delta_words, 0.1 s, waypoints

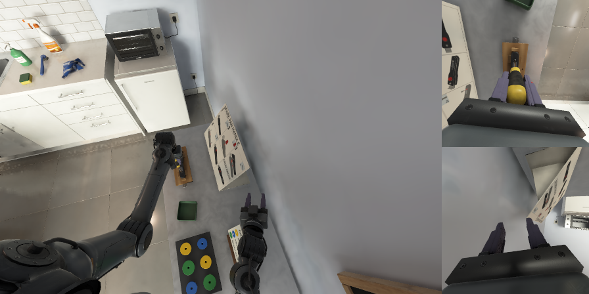R 144 714 170, 24 46 85, -95 29 12, 46. L -233 819 379, -1 100 -1, -99 -1 -14, 30. Base. Camera 1012, 0 87 50, 100 0 0

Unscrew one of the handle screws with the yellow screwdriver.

R right 0 tipaway 0 L left 1 away 1 ccw 16 close 30 B500500500
